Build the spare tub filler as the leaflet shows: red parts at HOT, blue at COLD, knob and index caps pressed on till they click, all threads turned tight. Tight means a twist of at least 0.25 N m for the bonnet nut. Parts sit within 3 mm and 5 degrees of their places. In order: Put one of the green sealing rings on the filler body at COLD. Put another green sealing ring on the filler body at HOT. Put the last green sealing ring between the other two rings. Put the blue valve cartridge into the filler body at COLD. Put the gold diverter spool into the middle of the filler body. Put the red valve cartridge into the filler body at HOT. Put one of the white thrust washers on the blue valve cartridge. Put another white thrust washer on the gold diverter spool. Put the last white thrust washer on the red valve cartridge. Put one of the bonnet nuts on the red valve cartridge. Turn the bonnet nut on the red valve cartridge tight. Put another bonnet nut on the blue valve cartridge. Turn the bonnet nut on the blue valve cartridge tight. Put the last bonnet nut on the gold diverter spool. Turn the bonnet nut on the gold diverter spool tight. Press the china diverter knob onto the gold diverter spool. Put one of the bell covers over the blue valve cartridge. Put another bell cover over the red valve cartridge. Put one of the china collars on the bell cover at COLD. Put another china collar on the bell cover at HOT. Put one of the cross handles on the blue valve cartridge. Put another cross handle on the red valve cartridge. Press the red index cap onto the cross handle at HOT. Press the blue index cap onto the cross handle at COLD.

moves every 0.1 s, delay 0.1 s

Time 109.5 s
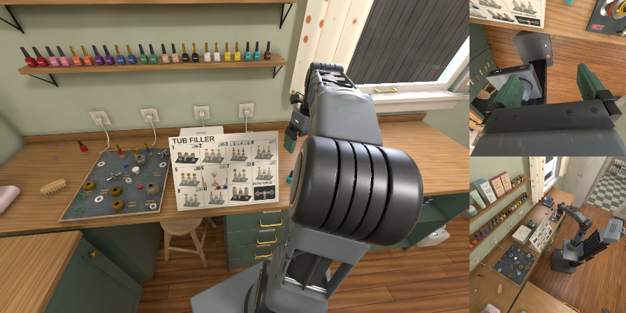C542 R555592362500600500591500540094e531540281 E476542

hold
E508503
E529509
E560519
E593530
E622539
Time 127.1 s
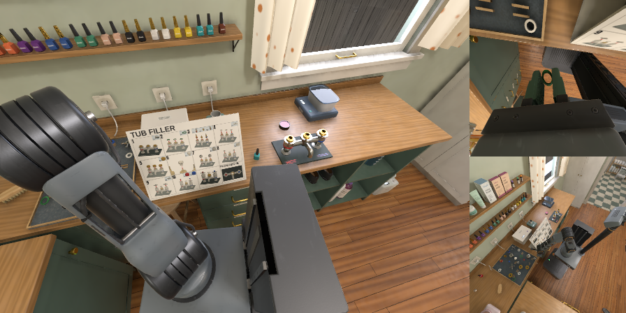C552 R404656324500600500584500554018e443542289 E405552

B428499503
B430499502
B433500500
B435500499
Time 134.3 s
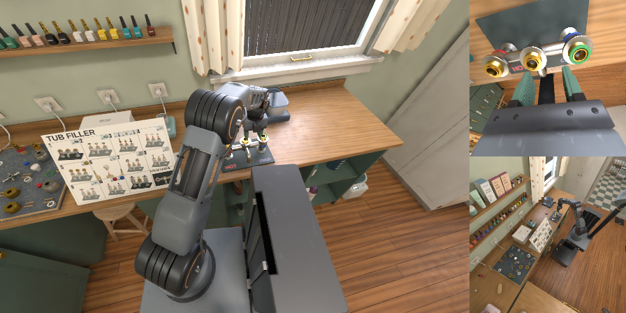C552 R521650393499600499598501520049e492562324 E405552

R444484470498503501500
R443486470498504501500
R443489470498506501500
R442491469497508501500
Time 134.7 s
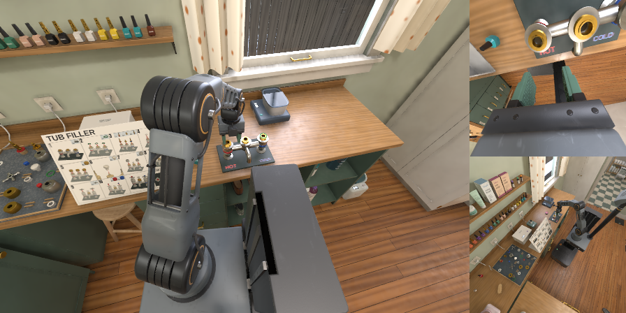C552 R497643380499600498599501515049e480549311 E405552

R442492470496509502500
R441494471496510502500
R442495471496511502500
R441497471496513502500
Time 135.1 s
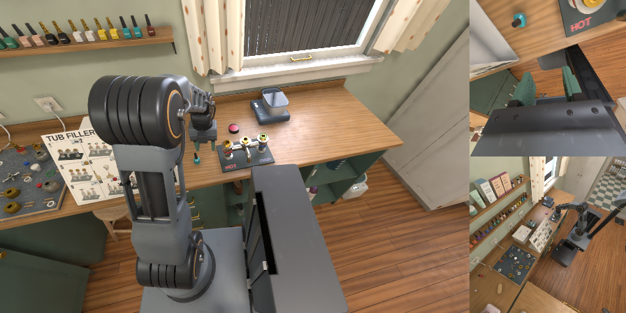C552 R475640369498600494600503504049e471542301 E405552

R440498471495514502500
R440499471495514503500
R440499471495514504500
R440499471496514504500
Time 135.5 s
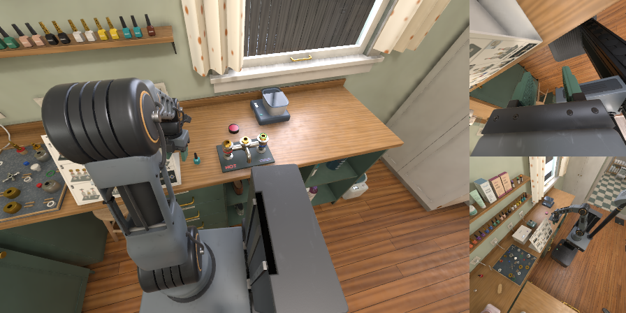C552 R450639357494599489599504485049e465540294 E405552

R440499471496514503500
R440500472496515504500
R440500472496515504500
R440499472496514504500
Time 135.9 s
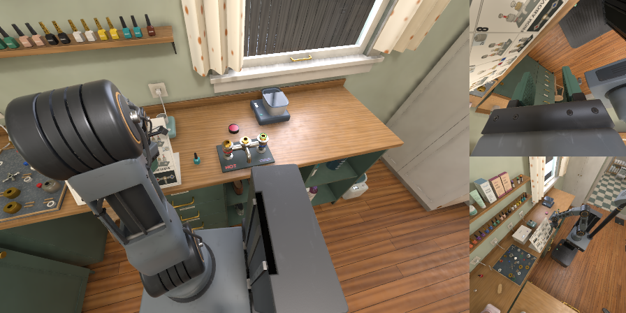C552 R422639343487598486592507462049e459539290 E405552

R443499473497514504500
R450499477497512504500
R459499482498510504500
R471500488498507503500
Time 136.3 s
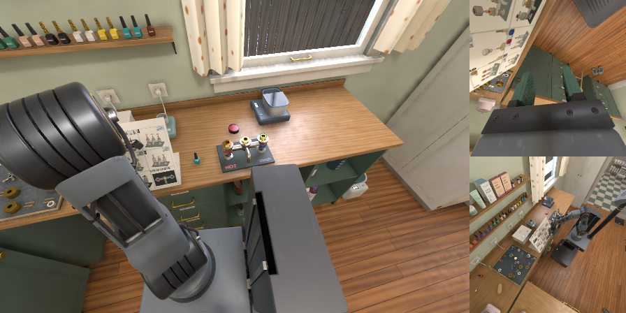C552 R399639332479597485583509444049e454540288 E405552

R482500493499504502500
R491499497
R496500499500501501500
hold
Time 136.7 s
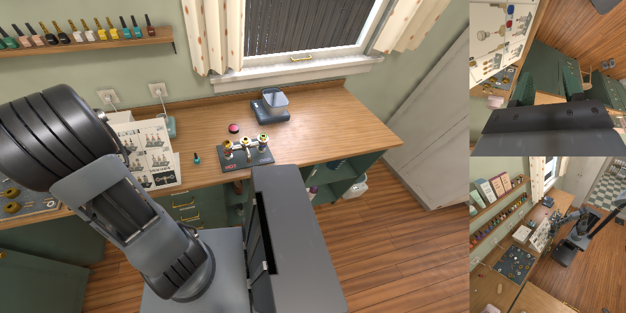C552 R390639329476596485578510438049e451540288 E405552

R500500500
hold
B505500500
B515500500
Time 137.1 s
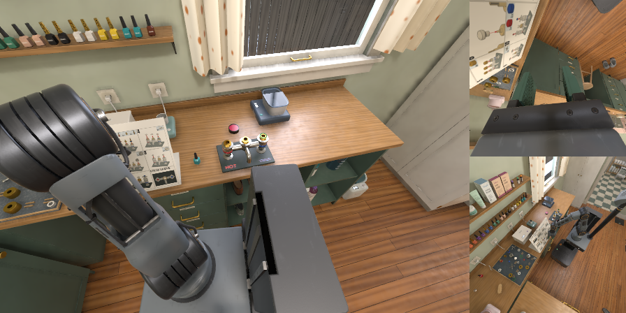C552 R390638329475596485578510438049e451540288 E405552

B527500499
B537500498
B547500497
B555500497
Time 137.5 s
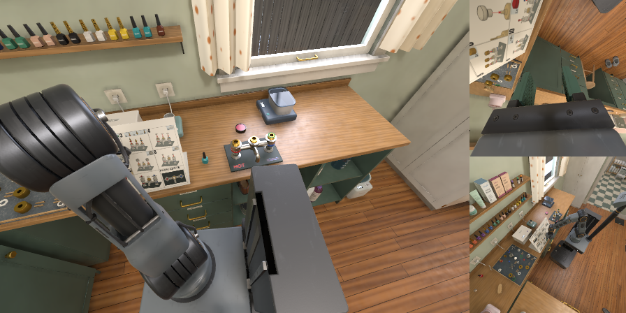C552 R390638329475596485578511438049e451540288 E405552

B561500496
B565500496
B567500495
B567500496
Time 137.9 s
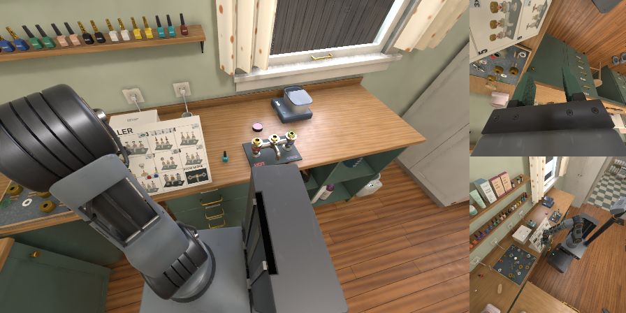C552 R390638329475596485578511438049e454540288 E405552

B566499496
B563500496
B557500498
B549500499
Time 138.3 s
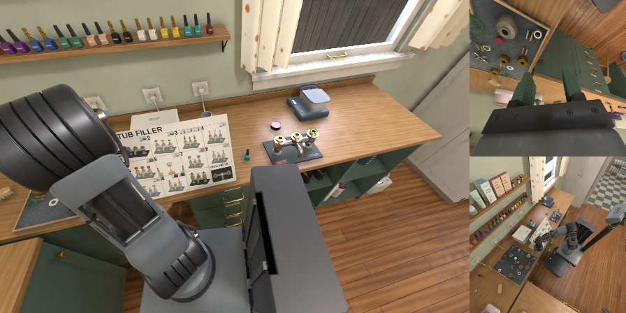C552 R390639329475596485578510438049e455540288 E405552

B541500497
B531500498
B520500499
B509500500
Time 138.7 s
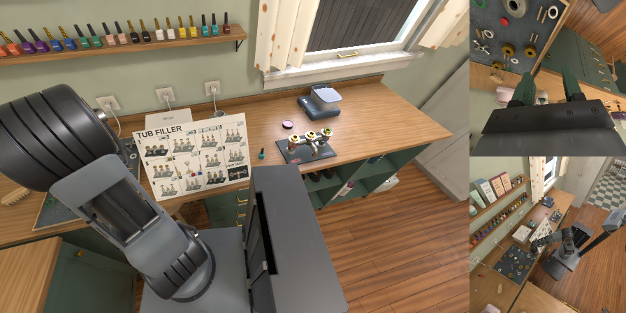C552 R390639329476596485578510438049e453540288 E405552

hold
hold
hold
hold
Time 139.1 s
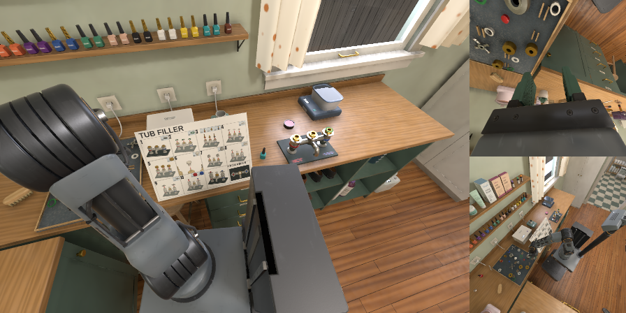C552 R390639329475596485578510438049e451540288 E405552

R491504500
R479508499500501500500
R463514499499503501500
R452519499499504501500
